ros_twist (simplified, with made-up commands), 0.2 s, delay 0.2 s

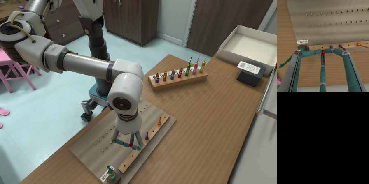R 566 -556 120, 0 0 -100, 73 68 0, 10, tips 0 -11 198, 10 5 199, -10 6 199. Base. Camera 723 -790 724, -31 60 -74, 89 45 -1

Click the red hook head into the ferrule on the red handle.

twist: {linear: {x: 0.021, y: 0.238, z: 0.018}, angular: {x: -0.01, y: -0.03, z: -0.24}}
gripper: {position: 0.000}
thumb: {thumb_x: 0.000, thumb_y: 0.000, thumb_z: 0.000}
index: {index_x: 0.000, index_y: 0.000, index_z: 0.000}
middle: {middle_x: 0.000, middle_y: 0.000, middle_z: 0.000}
cmd_vel: {linear: {x: 0.000, y: 0.000}, angular: {z: 0.00}}
